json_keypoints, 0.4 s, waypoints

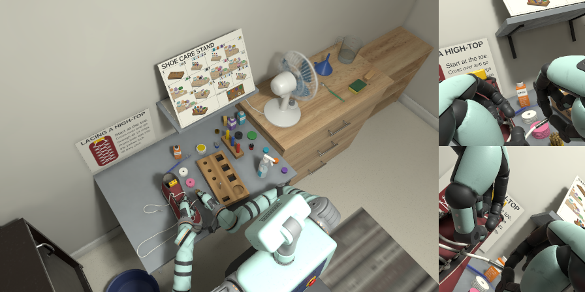R 510 9 116, 69 6 -72, 73 -2 69, 0, tips 15 32 90, 16 43 92, 5 36 57. L 504 54 128, 29 -62 -73, -90 7 -42, 6, tips 14 -26 91, 15 -53 92, 5 -37 62. Base. Camera -18 365 1505, 42 -36 -83, -62 -78 3
{"right": {"points": [427.7, 2.6, 203.0, 503.0, 9.7, 109.3, 517.5, 9.3, 123.1], "thumb": [14.7, 31.5, 90.2], "index": [16.1, 43.3, 92.2], "middle": [5.1, 36.5, 56.9]}, "left": {"points": [468.6, 128.5, 215.6, 491.8, 54.9, 122.7, 515.7, 53.1, 133.9], "thumb": [14.3, -25.8, 90.6], "index": [15.0, -52.8, 91.9], "middle": [5.4, -36.8, 62.1]}, "base": [0.0, 0.0, 0.000]}

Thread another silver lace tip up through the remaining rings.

{"right": {"points": [425.7, 19.0, 208.6, 500.6, 8.3, 114.9, 515.2, 8.0, 128.7], "thumb": [15.1, 32.7, 89.8], "index": [16.9, 40.5, 90.2], "middle": [5.1, 36.5, 57.1]}, "left": {"points": [480.2, 126.7, 203.6, 497.2, 42.0, 119.3, 520.8, 39.8, 130.3], "thumb": [14.4, -25.9, 90.6], "index": [14.8, -52.6, 92.1], "middle": [5.4, -36.9, 62.2]}}
